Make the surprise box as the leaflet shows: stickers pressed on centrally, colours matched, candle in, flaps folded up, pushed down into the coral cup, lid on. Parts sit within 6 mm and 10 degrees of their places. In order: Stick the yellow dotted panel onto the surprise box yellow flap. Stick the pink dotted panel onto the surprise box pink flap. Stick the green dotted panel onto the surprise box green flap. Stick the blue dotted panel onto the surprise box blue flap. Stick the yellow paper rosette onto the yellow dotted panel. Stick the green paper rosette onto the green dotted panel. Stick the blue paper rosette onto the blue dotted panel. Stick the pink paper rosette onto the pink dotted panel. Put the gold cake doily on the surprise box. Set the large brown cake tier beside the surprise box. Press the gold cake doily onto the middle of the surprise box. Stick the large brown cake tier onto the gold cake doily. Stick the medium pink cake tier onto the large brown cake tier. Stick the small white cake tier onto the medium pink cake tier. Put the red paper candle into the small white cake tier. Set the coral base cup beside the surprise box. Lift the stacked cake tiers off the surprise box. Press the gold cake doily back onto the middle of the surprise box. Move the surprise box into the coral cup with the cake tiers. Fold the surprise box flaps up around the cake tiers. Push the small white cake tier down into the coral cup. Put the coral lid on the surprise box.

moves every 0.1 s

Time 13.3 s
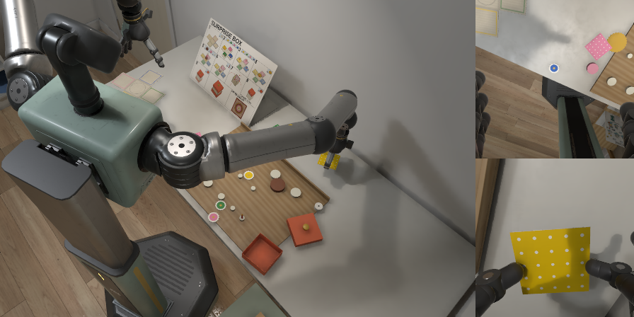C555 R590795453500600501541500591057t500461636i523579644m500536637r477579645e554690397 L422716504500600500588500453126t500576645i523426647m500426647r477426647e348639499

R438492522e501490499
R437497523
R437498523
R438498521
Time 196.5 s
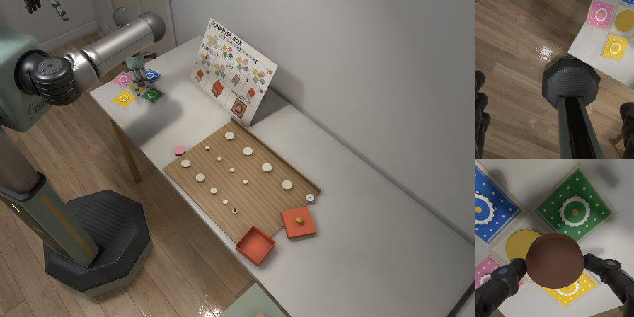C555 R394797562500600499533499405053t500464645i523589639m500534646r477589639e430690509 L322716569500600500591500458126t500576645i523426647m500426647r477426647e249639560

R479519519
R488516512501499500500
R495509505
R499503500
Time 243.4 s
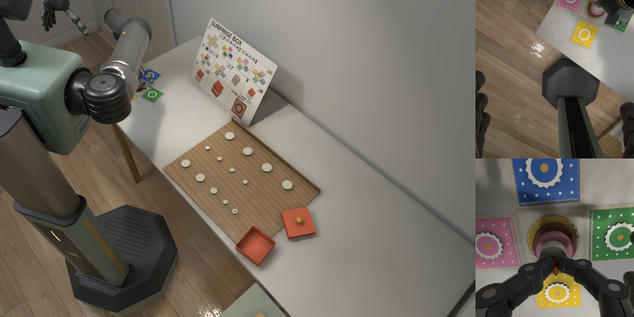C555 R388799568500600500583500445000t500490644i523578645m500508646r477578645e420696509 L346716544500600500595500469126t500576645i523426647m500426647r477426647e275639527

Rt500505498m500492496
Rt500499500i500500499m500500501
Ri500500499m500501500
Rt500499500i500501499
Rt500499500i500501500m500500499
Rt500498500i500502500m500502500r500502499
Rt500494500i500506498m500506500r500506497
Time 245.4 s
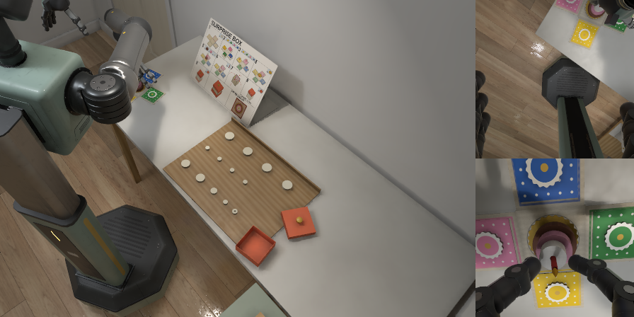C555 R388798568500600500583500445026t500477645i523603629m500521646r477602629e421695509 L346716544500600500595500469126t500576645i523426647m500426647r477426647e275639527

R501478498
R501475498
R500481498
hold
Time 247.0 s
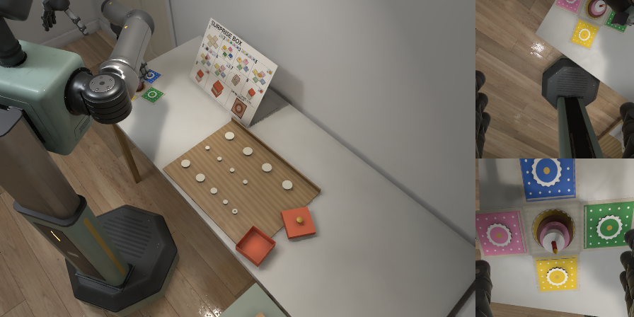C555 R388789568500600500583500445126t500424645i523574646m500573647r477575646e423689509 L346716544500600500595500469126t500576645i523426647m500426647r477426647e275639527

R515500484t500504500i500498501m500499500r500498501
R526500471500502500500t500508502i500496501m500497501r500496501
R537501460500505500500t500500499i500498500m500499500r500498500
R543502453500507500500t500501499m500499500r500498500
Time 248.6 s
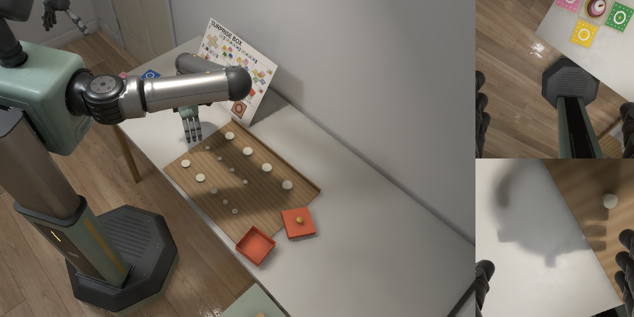C555 R456793491500600501527501404121t500429645i523570647m500568647r477569647e501689442 L346716544500600500595500469126t500576645i523426647m500426647r477426647e275639527

R541501447499516500500
R540501447500515499500
R539500446500516499500
R539499445500516500500
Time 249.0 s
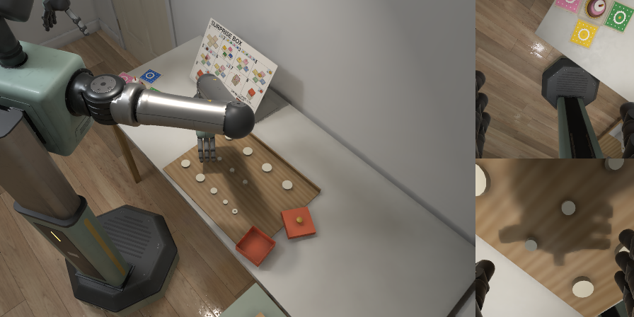C555 R477794464500600500500500400121t500429645i523570647m500568647r477569647e502689408 L347716544500600500595500469126t500576645i523426647m500426647r477426647e275639527

R537499445500516500500
R535499444499516500500e475500435
R533499441499516500500
R530499440500516500500
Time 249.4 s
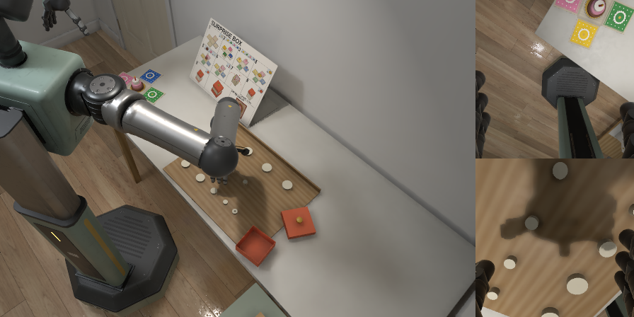C555 R492794439500600500475500403121t500429645i523570647m500568647r477569647e491688378 L347716544500600500595500469126t500576645i523426647m500426647r477426647e275639527

R527499438500516499500
R524499438500515499500e463497457
R522499437500515500500e464496463
R521499437500516500500e466494469
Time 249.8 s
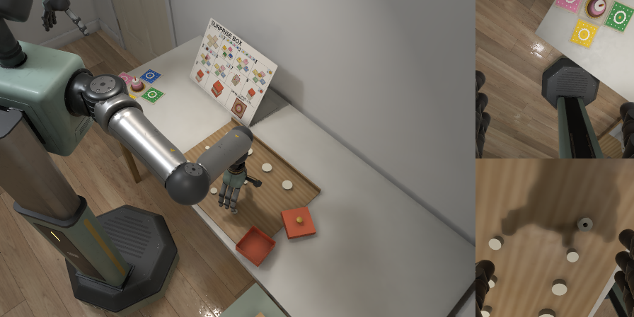C555 R503794412500600500453500411121t500429645i523570647m500568647r477569647e475686358 L346716544500600500595500469126t500576645i523426647m500426647r477426647e275639527

R520499436500515500500e469495475
R520499436500514500500e472497479
R520501438500511499500e479496487
R519503441500508499500e486495492
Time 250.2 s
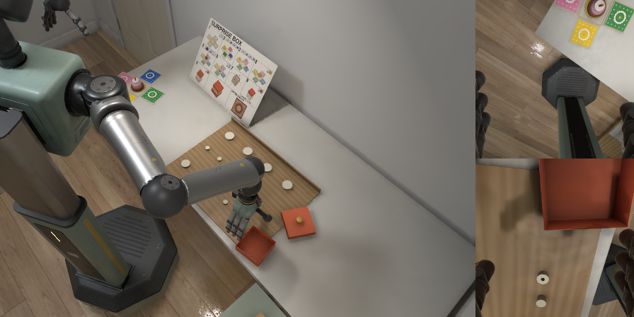C555 R511794388500600501439500421121t500429645i523570647m500568647r477569647e462684348 L346716544500600500595500469126t500576645i523426647m500426647r477426647e275639527

R516505449499505500500e492498495 Le501501501
R512507461
R508509472
R505508483500500499500
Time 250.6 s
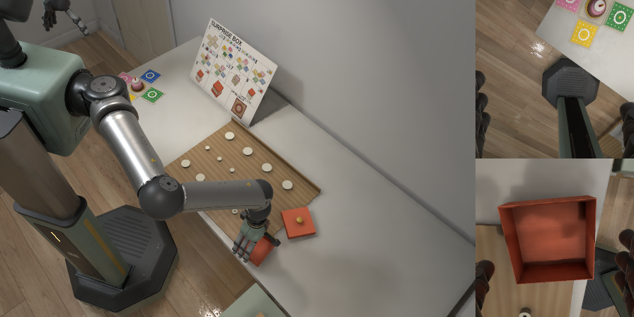C555 R518798369500600500436500424121t500429645i523570647m500568647r477569647e461684347 L347716544500600500595500469126t500576645i523426647m500426647r477426647e275639527

R502504492
hold
hold
hold
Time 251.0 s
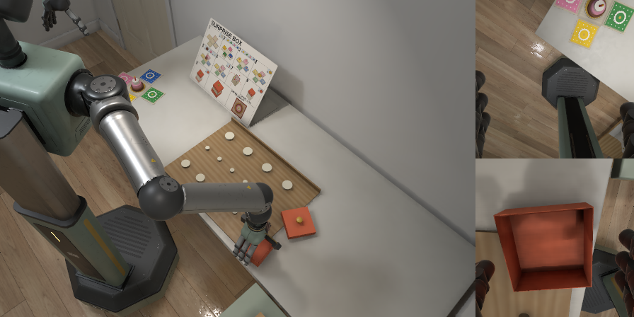C555 R518799368500600500435500424121t500429645i523570647m500568647r477569647e461685347 L347716544500600500595500469126t500576645i523426647m500426647r477426647e275639527

hold
hold
R498499500
R497499501
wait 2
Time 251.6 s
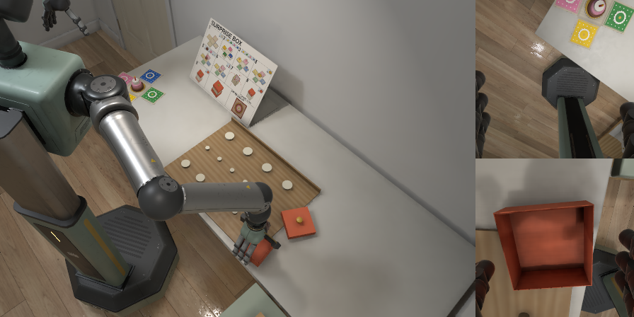C555 R518799368500600500435500424121t500429645i523570647m500568647r477569647e461685347 L347716544500600500595500469126t500576645i523426647m500426647r477426647e275639527

hold
R502506501
R504513502
R503516502
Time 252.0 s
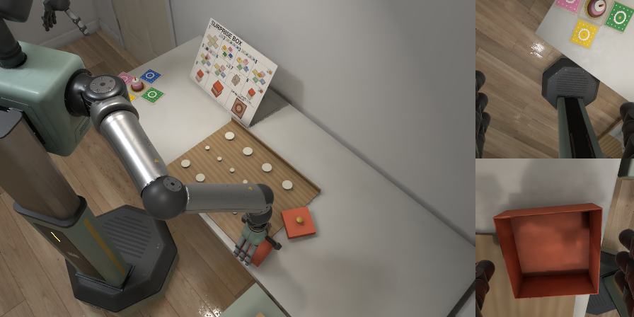C555 R519803369500600500435500424121t500429645i523570647m500568647r477569647e462686348 L347716544500600500595500469126t500576645i523426647m500426647r477426647e275639527

R501515501e504512503
R499509500
hold
R499499499500500500500
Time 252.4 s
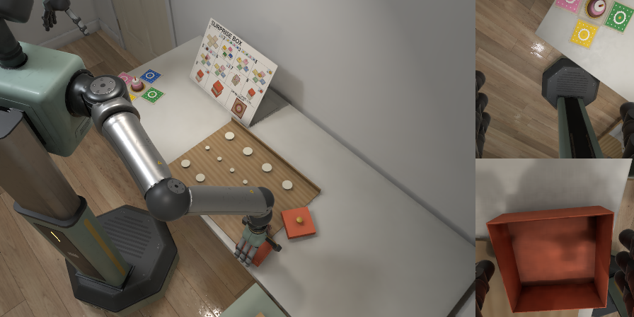C555 R519806369500600500436500424121t500429645i523570647m500568647r477569647e463689349 L347716544500600500595500469126t500576645i523426647m500426647r477426647e275640527

hold
R499499500
Rt500501500i500499500m500499500r500499500
Rt500505500i500495500m500496500r500495500
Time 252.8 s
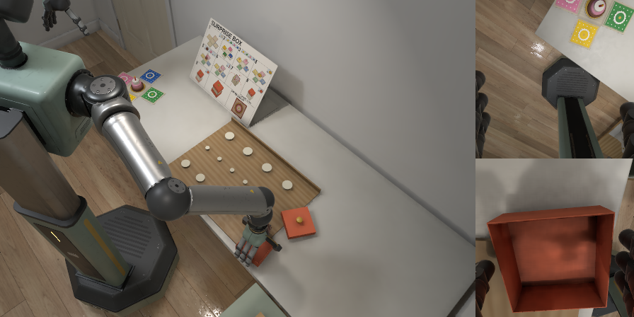C555 R519806370500600500436500424120t500430645i523569647m500568647r477569647e464689349 L347716544500600500595500469126t500576645i523426647m500426647r477426647e275640527

Rt500508500i500492500m500493500r500492500
Rt500511500i500490500m500490500r500490500
Rt500509499i500490499m500490499r500489499
Rt500507499i500491499m500492499r500496499
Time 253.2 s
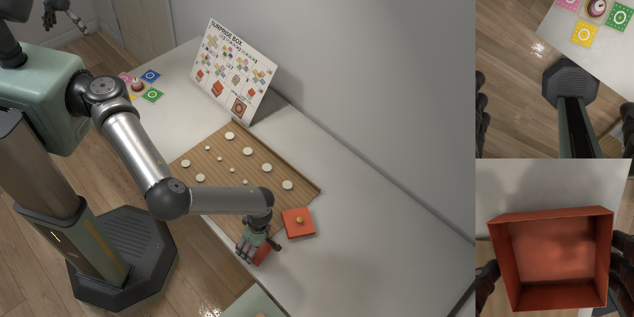C555 R519806369500600500436500424098t500440645i523557647m500557647r477557647e464689349 L346716544500600500595500469126t500576645i523426647m500426647r477426647e275640527

Rt500505500i500496500m500497500r500496500
Rt500501500
Rt500503502i500497501m500496501r500495501
Rt500510502i500492501m500492501r500492501
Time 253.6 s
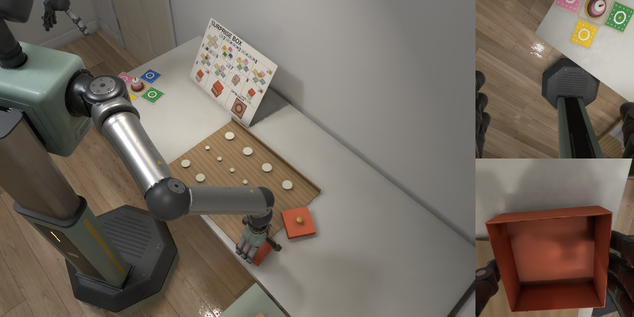C555 R519806369500600500436500424097t500441645i523555647m500556647r477555647e464689349 L347716544500600500595500469126t500576645i523426647m500426647r477426647e275640527

Rt500513502i500491501m500491501r500491501
Rt500516501i500489500m500489500r500489500
Rt500517501r500489500
Rt500517500
hold
R499497500t500515501i500492500m500492500r500491500
R498485502t500513501i500493500m500493500r500492500
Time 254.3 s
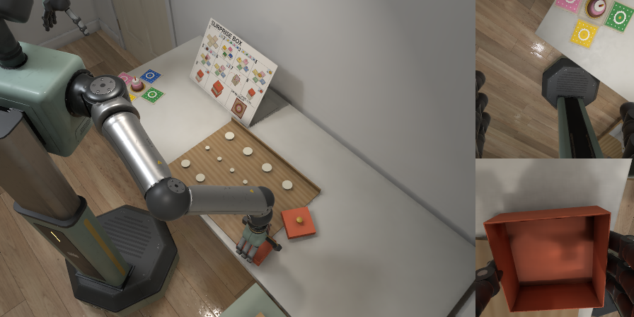C555 R519805370500600500436500424094t500441645i523553647m500553647r477553647e464689349 L347716544500600500595500469126t500576645i523426647m500426647r477426647e275640527

R496472507t500511501i500494500m500494500r500493500
R488472526500499500500t500510501i500495500r500494500
R479479546t500508501m500495500r500495500e499495498
R476488558500499500500i500496500e506503503
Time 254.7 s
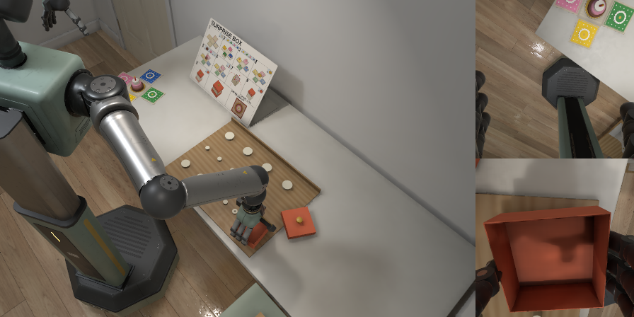C555 R514796381500600500436500423094t500441645i523553647m500553647r477553647e462684348 L346716544500600500595500469126t500576645i523426647m500426647r477426647e275639527

R475495562500499500500t500507501m500496500r500496500e514508509
R474499564500498501500t500506501e522509515
R474499563e527508520
R473499563500499500500e532509527
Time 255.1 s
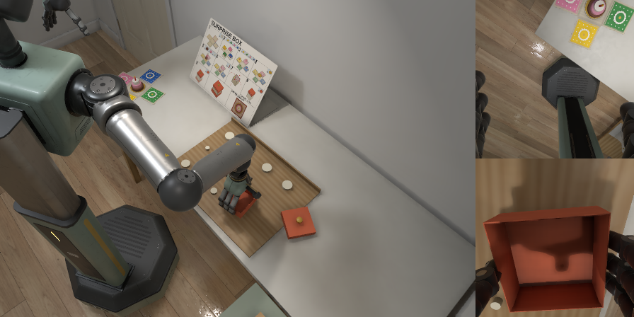C555 R502795412500600500438500422095t500440645i523553646m500553646r477553646e470688354 L347716544500600500595500469126t500576645i523426647m500426647r477426647e275639527

R473499563500498500500i500497500e536507533
R472499562500498500500e538508540
R471499563t500506500
R470499563500499500500
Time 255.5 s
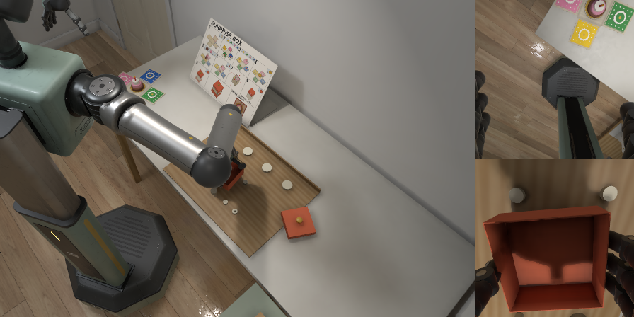C555 R490795440500600500439500421095t500440645i523553646m500553646r477553646e487690372 L347716544500600500595500469126t500576645i523426647m500426647r477426647e275639527

R469499562501498500500
R468499561501498500500
R466498560t500505501m500497500
R463498559500499500500r500497500e519493583
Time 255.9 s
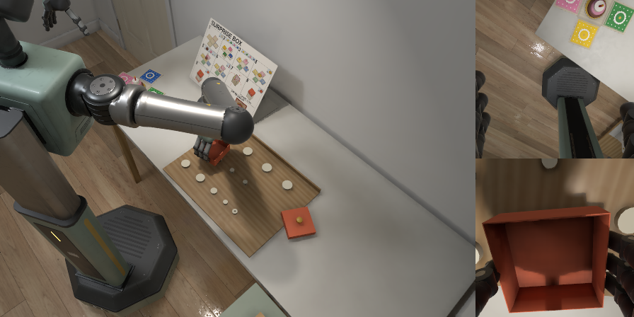C555 R476795467500600500441500419095t500440645i523553646m500553646r477553646e501689403 L347716544500600500595500469126t500576645i523426647m500426647r477426647e275639527

R460498556500498500500e509493584
R457498555t500504501e500494584
R454499552501499500500e491497580
R451499551501498501500e482499578
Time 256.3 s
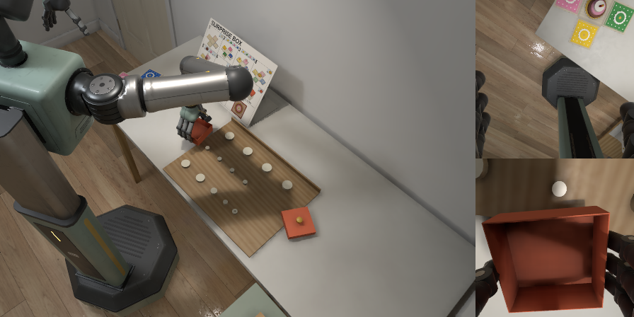C555 R461795488500600500443500418096t500439645i523553646m500553646r477553646e502686440 L347716544500600500595500469126t500576645i523426647m500426647r477426647e275639527

R449499548
R450502545500499500500
R452507542500499500500
R460513536
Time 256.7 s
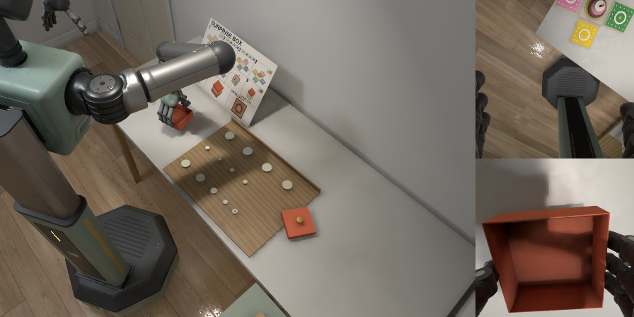C555 R439796508500600499444500417096t500439645i523553646m500553646r477553646e489689469 L346716544500600500595500469126t500576645i523426647m500426647r477426647e275639527

R469518528
R480518518
R489514509
R495508503
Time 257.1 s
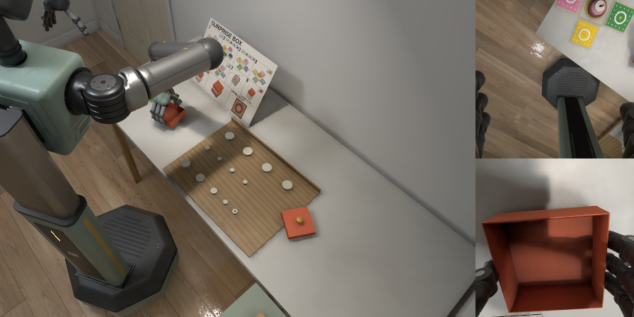C555 R429805518500600499444500417096t500439645i523553646m500553646r477553646e480694481 L346716544500600500595500469126t500576645i523426647m500426647r477426647e275639527

hold
hold
hold
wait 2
R501499499
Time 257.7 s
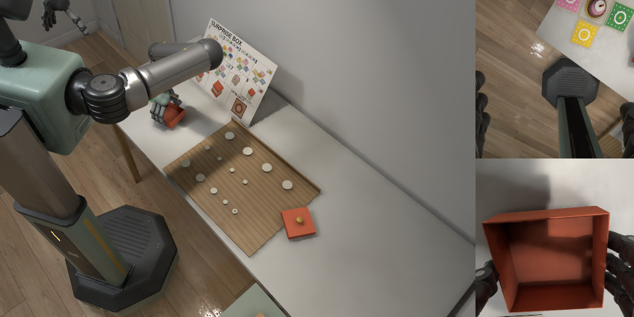C555 R429805518500600500444500417096t500439645i523553646m500553646r477553646e480695481 L346716544500600500595500469126t500576645i523426647m500426647r477426647e275639527

hold
hold
hold
R501502499
R501504499e499501501
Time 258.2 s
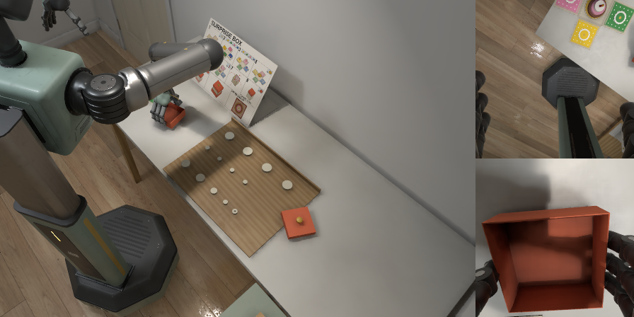C555 R430805518500600500444500417096t500439645i523553646m500553646r477553646e480695481 L346716544500600500595500469126t500576645i523426647m500426647r477426647e275639527

R501505499501500500500e498500502
R500504500
R500503499
R500502499
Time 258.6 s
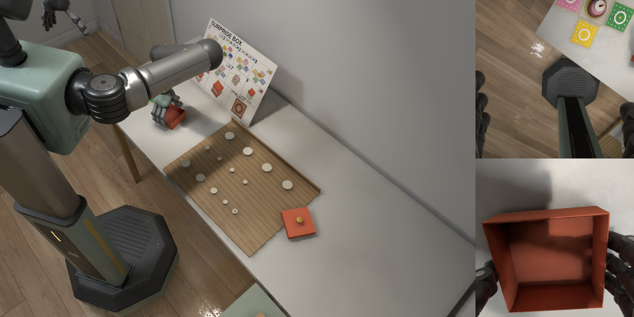C555 R430807518500600500444500417096t500439645i523553646m500553646r477553646e480695481 L346716544500600500595500469126t500576645i523426647m500426647r477426647e275639527

R500502499
R500503499
hold
hold
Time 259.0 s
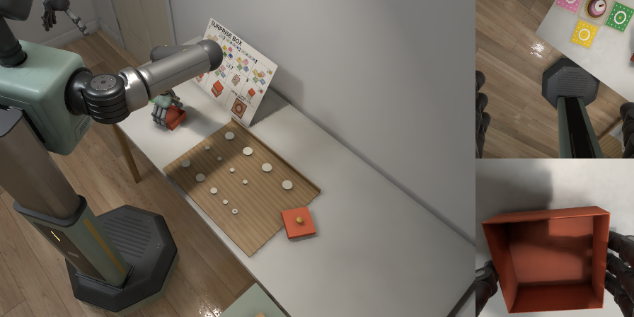C555 R430809518500600501445501417096t500439645i523553646m500553646r477553646e480696481 L346716544500600500595500469126t500576645i523426647m500426647r477426647e275639527

Rt500503501i500498500m500498500r500498500
Rt500501500i500499500m500499500r500499500
R500499499t500499500i500501500m500501500r500501500
hold
Rt500499500i500502500m500501500r500501500
Rt500499500m500502500r500502500
Rt500497500i500504500m500504500r500504500
Rt500495500i500508500m500508500r500508500
Rt500493500i500511500m500510500r500510500
Rt500495500i500509500m500509500r500509500
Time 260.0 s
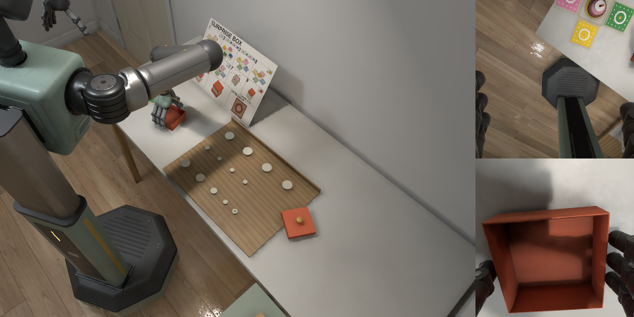C555 R430808518500600501444500417107t500434644i523559646m500559646r477559646e480696481 L346716544500600500595500469126t500576645i523426647m500426647r477426647e275639527

Rt500498500
Rt500501500
hold
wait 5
R499497499
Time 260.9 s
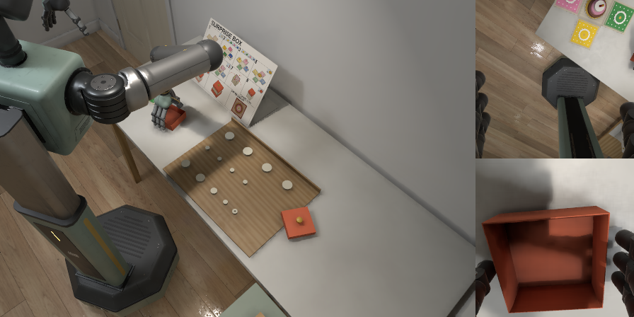C555 R430808518500600501444500417116t500432644i523566646m500566646r477566646e480696481 L346716544500600500595500469126t500576645i523426647m500426647r477426647e275639527

R499488499
R500478499
R500470499
R500468499
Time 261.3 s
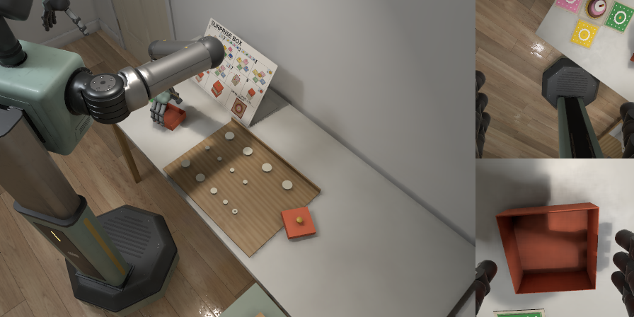C555 R430802518500600501445501417116t500432644i523566646m500566646r477566646e481692480 L346716544500600500595500469126t500576645i523426647m500426647r477426647e275639527

R500478499
hold
hold
hold
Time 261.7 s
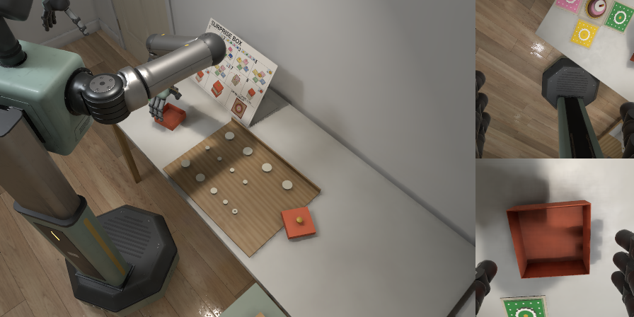C555 R430795518500600501444500417116t500432644i523566646m500566646r477566646e482689479 L346716544500600500595500469126t500576645i523426647m500426647r477426647e275639527

hold
R490499510t500503500i500498500m500498500r500497500
R479498522t500507500i500494500m500494500r500494500
R469497534t500510500i500491500m500491500r500491500
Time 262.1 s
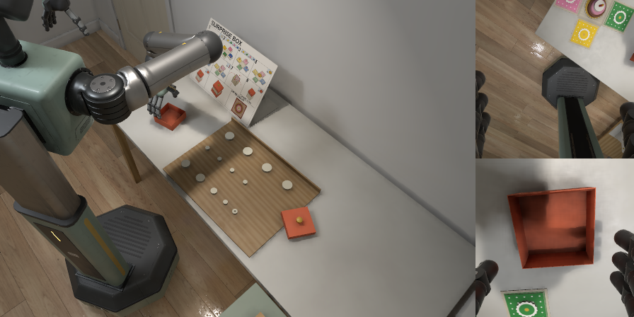C555 R426795523500600501445500417111t500435644i523564646m500564647r477563646e478689484 L346716544500600500595500469126t500576645i523426647m500426647r477426647e275639527

R462497543t500511500i500489500m500489500r500489500e457501537
R458497547500500500500t500509500i500489500m500489500r500489500e451501536
R456497548i500494500m500489500r500494500e445501534
R456497548500500500500t500505500i500494500m500495500r500494500e441502529
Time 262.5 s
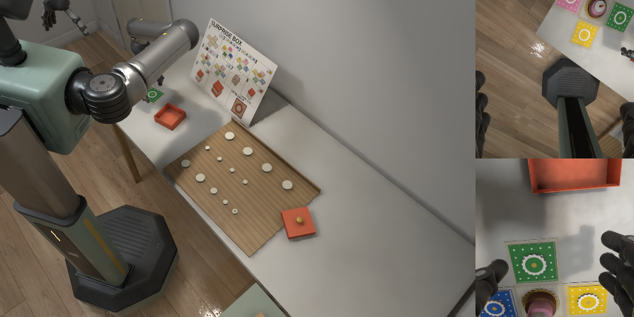C555 R409794544500600500445500417089t500445645i523552646m500551646r477552646e457689499 L346716544500600500595500469126t500576645i523426647m500426647r477426647e275639527

R458498546t500506500i500495500m500496500r500495500
R463497541500500501500t500499500i500497500r500497500
R468497535t500507501i500493500m500492500r500493500
R476498527t500500501i500499500m500499500r500499500
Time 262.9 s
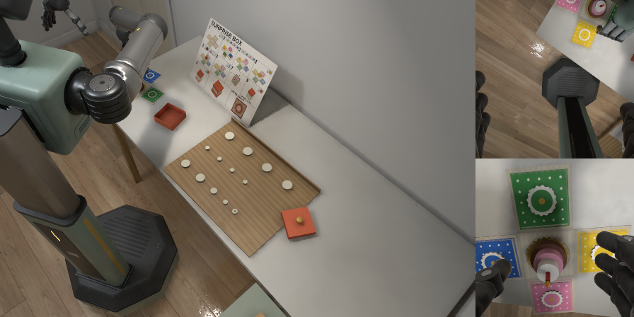C555 R392793563500600499445499417082t500447645i523548646m500547646r477547646e431692508 L346716544500600500595500469126t500576645i523426647m500426647r477426647e275639527

R483498520t500504500
R492499510
hold
hold
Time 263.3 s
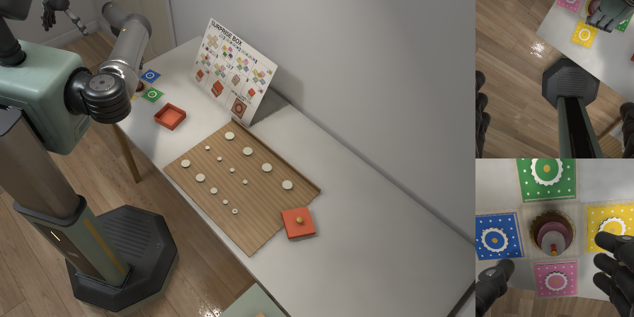C555 R387793569500600499445500416078t500450645i523547646m500546646r477547646e421693509 L346716544500600500595500469126t500576645i523426647m500426647r477426647e275639527

hold
hold
hold
hold
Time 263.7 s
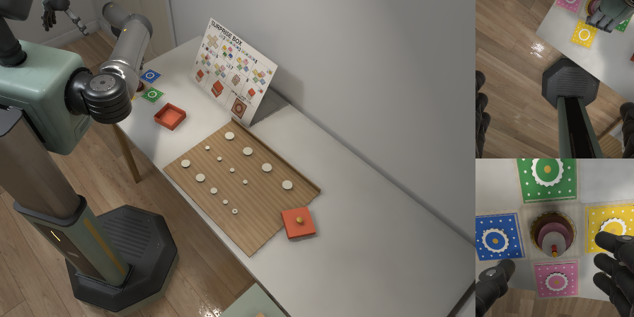C555 R387793569500600500445500417078t500451645i523547646m500547646r477547646e421693509 L346716544500600500595500469126t500576645i523426647m500426647r477426647e275639527

hold
hold
R502506498
R502514498
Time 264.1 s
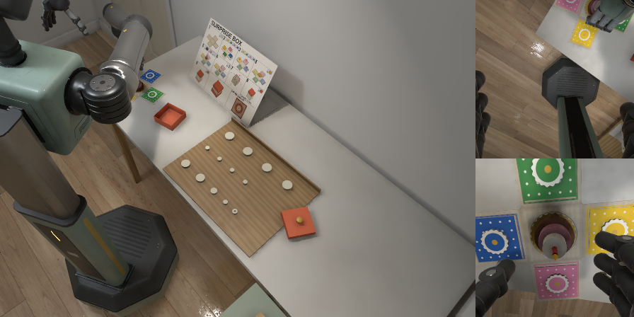C555 R388795569500600500445500417078t500451645i523547646m500547646r477547646e421693509 L346716544500600500595500469126t500576645i523426647m500426647r477426647e275639527

R501519498
R501521498
R501522498
R502521499
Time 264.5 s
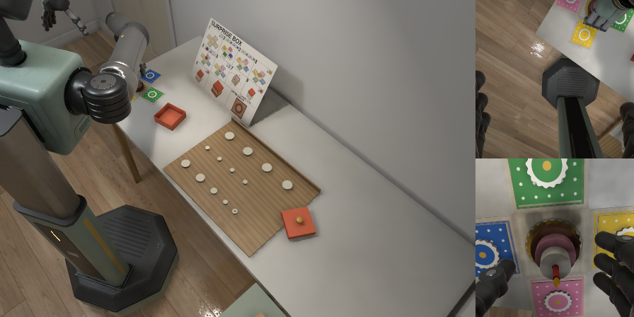C555 R388805569500600500445500416078t500451645i523547646m500547646r477547646e417700508 L346716544500600500595500469126t500576645i523426647m500426647r477426647e275639527

R501517498
R500513498
R501509498
R501506498
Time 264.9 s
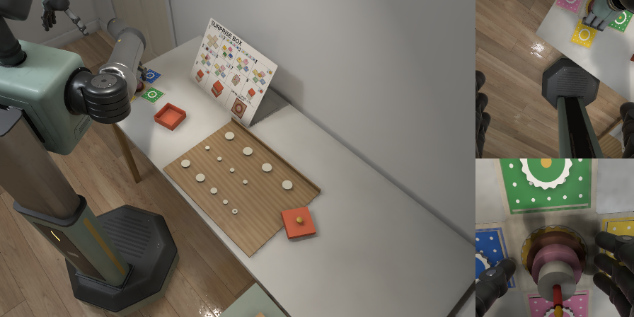C555 R388811569500600500445500416078t500451645i523547646m500547646r477547646e414704507 L346716544500600500595500469126t500576645i523426647m500426647r477426647e275639527

R501504498
R501502498
R501501497
hold
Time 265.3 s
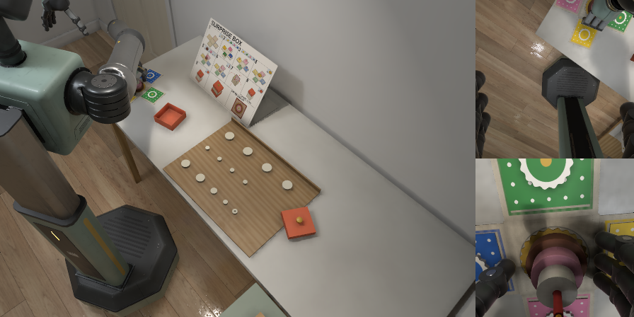C555 R388812569500600500445500416078t500451645i523547646m500547646r477547646e413706507 L346716544500600500595500469126t500576645i523426647m500426647r477426647e275639527

hold
R501498498t500501500i500498500m500498500r500498500
R501496498t500504500i500494500m500494500r500494500
Rt500508500i500491500m500491500r500491500
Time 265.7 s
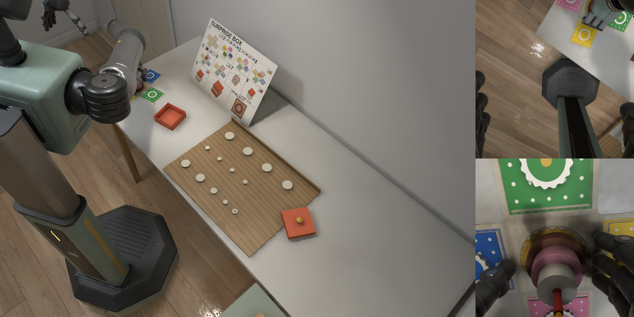C555 R388811569500600500445500416076t500452645i523545646m500545646r477545646e413705507 L346716544500600500595500469126t500576645i523426647m500426647r477426647e275639527

Rt500511500i500489500m500489500r500489500
Rt500510500i500488500m500488500r500488500
Rt500510500i500488500m500488500r500488500
Rt500510500i500495500m500495500r500495500
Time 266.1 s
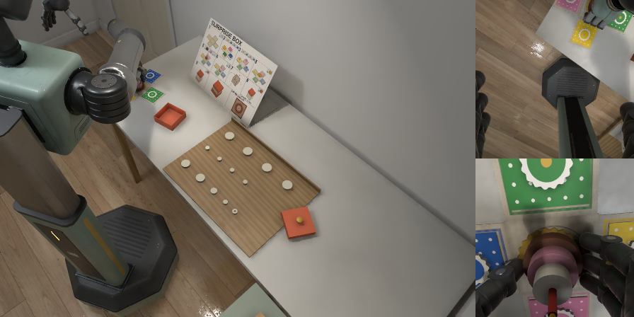C555 R388811569500600500445500416054t500461645i523533646m500533647r477532646e413705507 L346716544500600500595500469126t500576645i523426647m500426647r477426647e275639527

Rt500499500i500495500m500501500r500495500
Rt500502499i500500499m500498499r500501500
Rt500506499i500497500m500493499r500498500
Rt500513498i500496499m500490499r500496499
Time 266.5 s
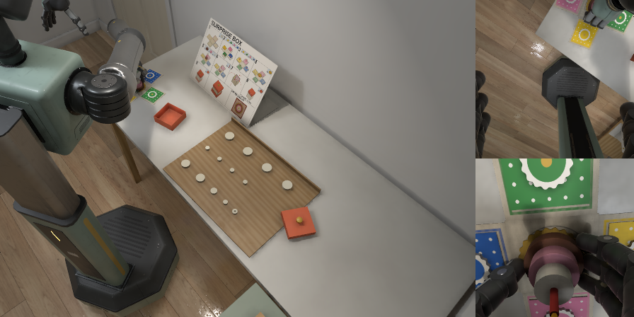C555 R388811569500600500445500416053t500463645i523529646m500534647r477529646e413705507 L346716544500600500595500469126t500576645i523426647m500426647r477426647e275639527

Rt500513498r500495499
Rt500513497i500495499m500488498r500494499
Rt500513497i500494499m500486498
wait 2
Ri500494499
hold
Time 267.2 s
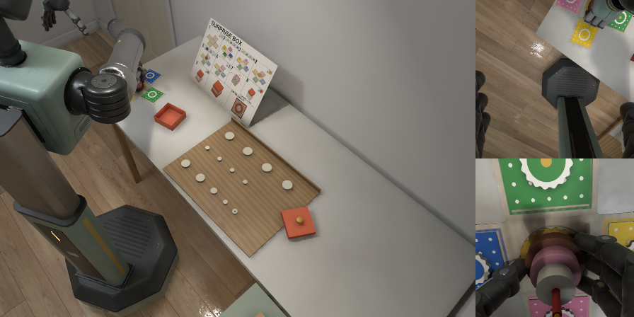C555 R388811569500600500445500416051t500465645i523527646m500534647r477526646e413705507 L346716544500600500595500469126t500576645i523426647m500426647r477426647e275639527

R501498497
hold
hold
hold
R501498498
